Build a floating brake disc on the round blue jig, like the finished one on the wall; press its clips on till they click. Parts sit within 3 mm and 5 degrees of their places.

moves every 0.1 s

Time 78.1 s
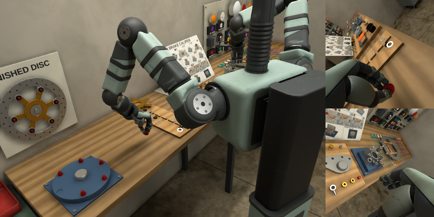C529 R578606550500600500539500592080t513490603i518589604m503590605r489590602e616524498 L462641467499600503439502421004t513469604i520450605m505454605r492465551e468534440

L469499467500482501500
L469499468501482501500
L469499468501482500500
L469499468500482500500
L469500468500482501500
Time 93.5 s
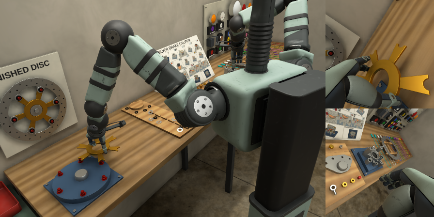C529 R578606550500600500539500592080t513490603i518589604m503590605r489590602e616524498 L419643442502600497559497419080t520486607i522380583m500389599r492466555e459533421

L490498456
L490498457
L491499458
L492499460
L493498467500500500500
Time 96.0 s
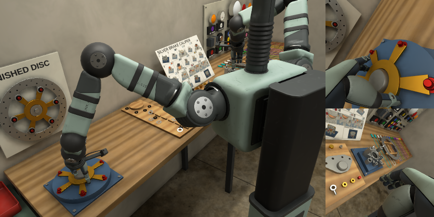C529 R577606550500600500539500592080t513490603i518589604m503590605r489590602e616524498 L410650413505600495556493417080t520486607i522380583m500389599r492466555e449542404

Lt497497498
L501499500t496502497
Lt497506497m500493496
Lt498510498m500489493
Lt499513499
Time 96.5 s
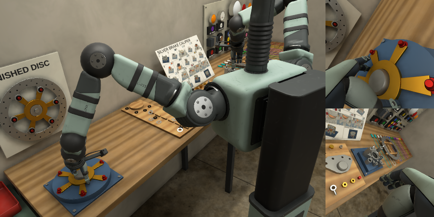C529 R577606550500600500539500592080t513490603i518589604m503590605r489590602e616524498 L410650413505600495556493417080t517493604i522380583m500385597r492466555e449542404

Lt498513500m501491493
Lt498511499m502497498
Lt498506499m503500500
Lt499501500m502502502
hold
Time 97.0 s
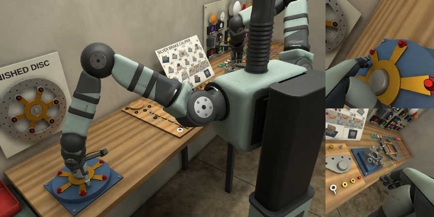C529 R577606550500600500539500592080t513490603i518589604m503590605r489590602e616524498 L410650413505600495556493417080t514507604i522380583m503380593r492466555e449542404

Lt500498501m501501501
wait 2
Lt500499500
Rr500499500
Ri501500500m501500500r500483501
Ri502500500r501456489
Rm502500500r502447464
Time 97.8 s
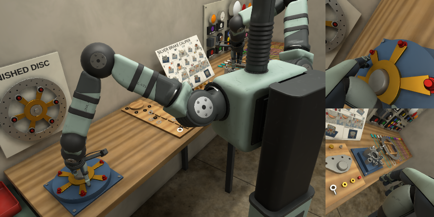C529 R577606550500600500539500592080t513490603i519589604m504590605r490559599e616524498 L410650413505600496556493417080t515505604i522380583m504380594r492466555e449542404

Rr502463455
Rr501486465
hold
Rr500500495
Rt500501500i500496501m500498500 L501497499t498498500i500510510m501521510
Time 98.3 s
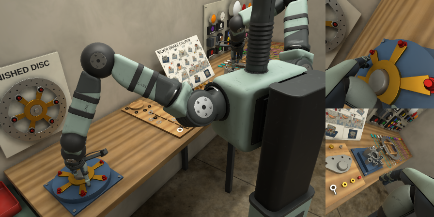C529 R577606550500600500539500592080t513489603i520589604m505590605r491533556e616524498 L410650413505600496556493417080t514505604i522381583m504381594r492466555e449542404

R501500502498502502500t500505501i500492501m500495500 L501482500500499499500t498494500i498535522m502536511
R501501505497504503500t500508501i500490501m500492500 L501465500500498499500t498491500i498537521m502535509
R503503507496504504500t500510501i500489500m500490500 L502454500499494497500t499490500i499531512m501514503
R503503508496504504500t500511500i500489500m500489500 L502449501499490495500t500489500i500518503e525474523
R502502507496505504500t500511500i500489500m500489500 L503448503499489494500t500489500i500513500e527476525
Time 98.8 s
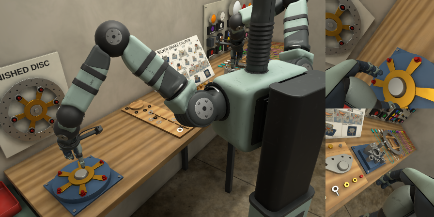C529 R578607553494600494546508589060t513502605i520573605m505577605r491533556e617526500 L411628413511599495564489424061t513492605i520424605m506412605r492466555e459531410

R500502507496505504500t500511500i500489500m500489500 L506452508499489494500t500488500i500511500m500498500e530477521
R500502507495505504500t500511500i500489500m500489500 L516467521499488494500t500489500i500511500
R501502506495505504500t500512500i500490500m500488500 L526483533499488494500i500511500
R502503507496505504500t500511500i500495500m500489500 L531494539499488494500t500499500i500505500
R502503507496505504500t500503500i500497500m500495500 L533498541499488493500t501492498i499502499m500506500r500500499
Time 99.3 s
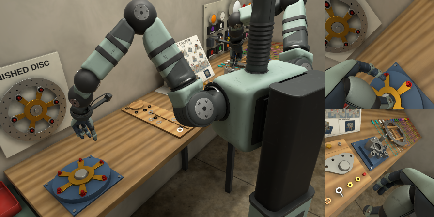C529 R577608557486598487552518583030t513517605i520559606m505561605r491533556e617529503 L421616426522597497577480439043t513480605i520438605m506411605r492466555e477521425

R501502507496505504500t500503500m500497500 L533500541499488493500t500501500i500501500m500501500r500500501
R500502506496504504500t500502499i500497499m500498499 L532500540499488494500t500499500i500505500m500503500
R500502506496504504500t501514497i500492498m500493498r500500498 L531500539499488494500i500504501m500505500r500500501
R501502506496505504500t500502500i501500500m500499500r500500499 L532500539499488494500i500504500m500509500
R501502506496505504500t500507498i500497499m500497499 L532500540499488494500m500511500
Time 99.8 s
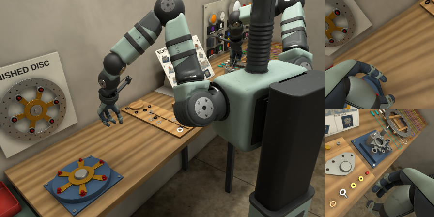C529 R577610561476595480558530575017t513525603i520555605m505555604r491533555e617532506 L442616451535593501586468461035t513479604i520442606m505420605r492466556e497521441

R501502506496505504500t499495501i500504501m500503501r500500501 L531500540499488494500i500501500m500511500
R500501506496505504500 L531500539499488493500m500511500e529502509
R500502506496505504500 L531500539499488493500m500511500e522496497
R500502506496505504500 L530500539500488494500m500511500e515493490
R500501506496505504500 L530500539500488494500t500499500i500501500m500506500e508493488
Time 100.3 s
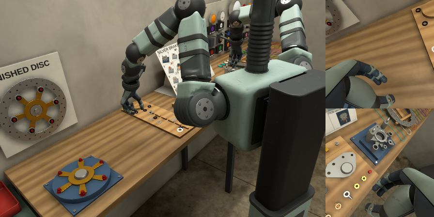C529 R577611565466591476562541567023t512522604i520557605m505557605r491534556e617535510 L460616474545589508588457482026t513479604i520443606m505437606r492466556e512521444

R500502505496504504500 L531500540499488494500t501485496i499507498m500505498r500500498e500494489
R499502505496504504500 L531500540499488494500t500501500i500499500m500502500r500500499e493495491
R499502506495505504500 L532500540499488494500t500502500i500499500m500502500e487496494
R499502506496505504500 L532500540499488494500t499508502i501496501m500503501r500500501e483500499
R500502506496505503500 L531500540500488494500e487504507
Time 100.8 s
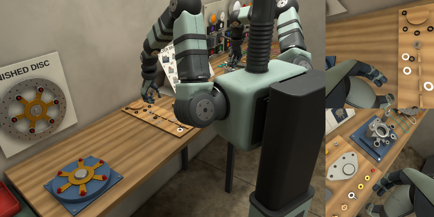C529 R577613569457586472564551557023t512521604i520557605m505557605r491534556e615538513 L479616497552583517584446503023t513478604i520443605m505441605r492466555e508518439

R500501505496505503500 L531500539500488494500i500499500
R500502505496504504500 L532500539499488493500
R500502506496504504500 L532500539499488493500
R500502506496505504500 L532500539500488494500
R499502505496505504500 L532501539500488494500
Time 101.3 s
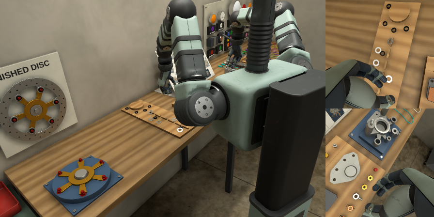C529 R576614573448580469565560546023t512521604i520557605m505557605r491534556e613542516 L498616519557577528574437523024t512479605i520442605m505442605r492466556e506524448

R500502505496505504500 L531501539499488494500
R500501505496505504500 L531500539499489494500
R499502505496505504500 L529500536500489494500
R499502505496505504500 L526500532500490495500
R500502504496504503500 L520500524500492496500
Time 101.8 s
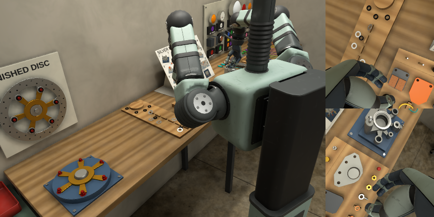C529 R576616577439573468564569535023t512521604i520557605m505557605r491534556e611546519 L514616539558572538561431538024t512479605i520442605m505443605r492466556e505535461

R500501503497503503500 L514499516500495497500
R499499500498502502500 L507499507500498498500
hold
hold
L499499498
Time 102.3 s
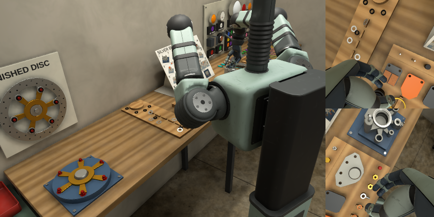C529 R576616578437570468563571532023t512521604i520557605m505557605r491534556e609548520 L517616543558571540558429540024t512479605i520442605m505443605r492466556e505538464

hold
R500500499
L499500498
L498500498
hold
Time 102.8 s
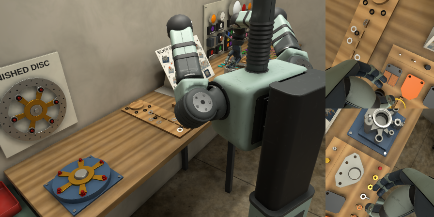C529 R576616578437570468563571532023t512521604i520557605m505557605r491534556e609548520 L517616543558571540558429540024t512479605i520442605m505443605r492466556e505538464

hold
hold
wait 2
Le493504502
hold
Le492505502
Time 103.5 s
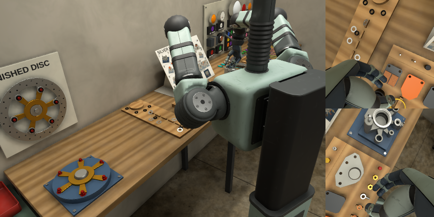C529 R576616578437570468563571532023t512521604i520557605m505557605r491534556e609548520 L517616543559571540558429540024t512479605i520442605m505443605r492466556e503539464

L500499498
hold
hold
hold
B501497500
B502493501
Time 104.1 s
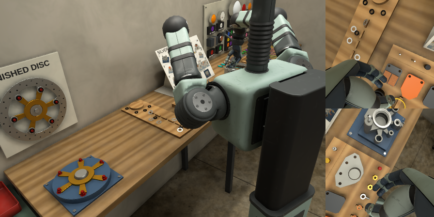C529 R576616578437571468563571532023t512521604i520557605m505557605r491534556e609548521 L517616543559570540558429540024t512479605i520442605m505443605r492466556e502539464

B503488502
B505483503
B507478503
B508474503
B508470504
